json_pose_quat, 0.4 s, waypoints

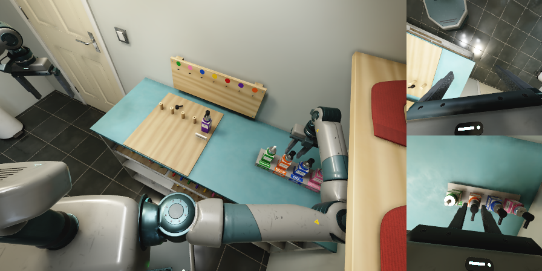R 335 -769 164, 0 0 -100, -52 -85 0, 42. L 640 289 307, 0 0 -100, 0 100 0, 128. Base. Camera -26 -279 894, 56 -9 -82, -11 -99 4
{"right": {"position": [0.335, -0.769, 0.164], "rotation": [0.001, -0.963, 0.270, 0.001], "gripper": 0.042}, "left": {"position": [0.640, 0.289, 0.307], "rotation": [0.001, 0.001, -1.000, 0.000], "gripper": 0.128}, "base": [0.000, 0.000, 0.000]}

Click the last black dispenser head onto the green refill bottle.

{"right": {"position": [0.344, -0.759, 0.196], "rotation": [0.002, -0.966, 0.258, 0.002]}, "left": {"position": [0.640, 0.288, 0.307], "rotation": [0.001, 0.000, -1.000, 0.000]}}
